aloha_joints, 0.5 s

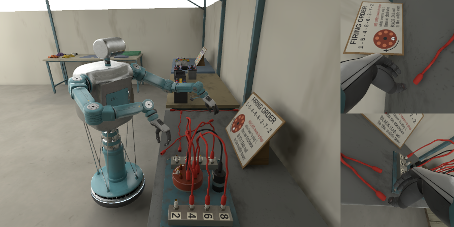R joints 83 25 -84 91 40 -78 63, 600 -107 75, 0 -13 -99, 100 6 0, 32, tips 15 23 124, 21 70 125, 4 70 125. L joints 58 40 -32 69 34 -62 -13, 669 435 75, 11 39 -91, -96 28 0, 31, tips 15 -24 125, 21 -70 126, 4 -70 126. Torso joints 267. Base. Camera 1206 -897 699, -52 75 -41, 83 56 -2
[1.013, 0.694, -0.551, 1.212, 0.598, -1.090, -0.234, 0.32, 0.015, -0.024, 0.125, 0.021, -0.070, 0.126, 0.004, -0.070, 0.126, 1.456, 0.439, -1.472, 1.581, 0.693, -1.358, 1.098, 0.33, 0.015, 0.023, 0.124, 0.021, 0.070, 0.125, 0.004, 0.070, 0.125, 0.267, 0.000, 0.000, 0.000]

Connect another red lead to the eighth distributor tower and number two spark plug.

[0.937, 0.671, -0.559, 1.200, 0.553, -1.010, -0.197, 0.32, 0.015, -0.024, 0.125, 0.022, -0.069, 0.125, 0.004, -0.070, 0.126, 1.379, 0.455, -1.471, 1.583, 0.648, -1.254, 1.119, 0.33, 0.015, 0.023, 0.124, 0.021, 0.071, 0.125, 0.005, 0.070, 0.125, 0.267, 0.000, 0.000, 0.000]
